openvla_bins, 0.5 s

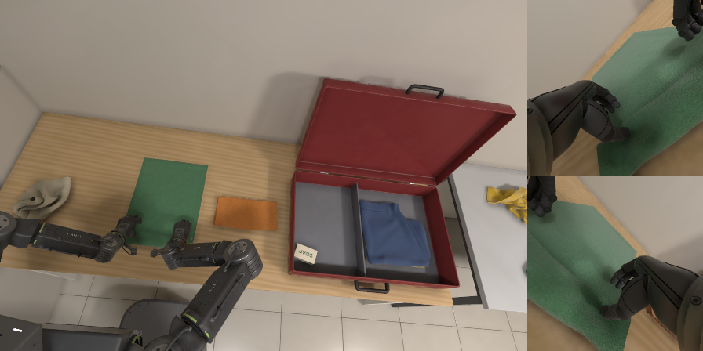R -341 234 1140, -12 30 95, 2 -95 30, 39, tips 12 9 104, 18 61 105, 3 61 105, -10 61 102, -23 63 92. L -518 213 1127, -9 30 95, -17 93 -31, 36, tips 13 -13 104, 18 -62 105, 3 -61 105, -11 -62 102, -23 -64 92. Base. Camera 1965, 12 -44 -89

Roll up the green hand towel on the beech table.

129 123 121 134 129 128 106 128 129 129 128 131 129 128 131 129 128 131 128 128 132 128 129 123 121 135 130 128 110 128 127 128 128 128 128 128 128 128 128 128 128 128 128 128 128 128 128
